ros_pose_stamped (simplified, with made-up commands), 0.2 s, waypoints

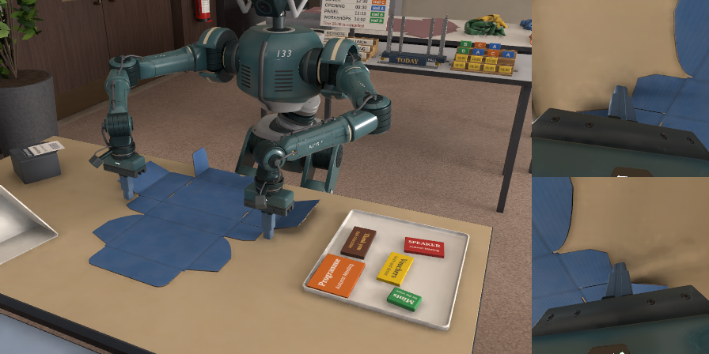R 554 -219 17, 0 -1 -100, -1 -100 1, 0. L 559 219 12, 2 -1 -100, -1 -100 1, 0. Base. Camera 1531 695 709, -80 -40 -45, -44 90 -1
right_pose: {position: {x: 0.5540, y: -0.2187, z: 0.0171}, orientation: {x: 1.000, y: -0.004, z: 0.000, w: 0.005}}
right_gripper: {position: 0.0000}
left_pose: {position: {x: 0.5587, y: 0.2190, z: 0.0122}, orientation: {x: 1.000, y: -0.006, z: 0.008, w: 0.005}}
left_gripper: {position: 0.0000}
base: {forward: 0.0000, left: 0.0000, turn_left: 0.000}

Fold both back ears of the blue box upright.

right_pose: {position: {x: 0.5537, y: -0.2157, z: 0.0101}, orientation: {x: 1.000, y: -0.004, z: 0.001, w: 0.005}}
left_pose: {position: {x: 0.5589, y: 0.2160, z: 0.0062}, orientation: {x: 1.000, y: -0.006, z: 0.009, w: 0.007}}
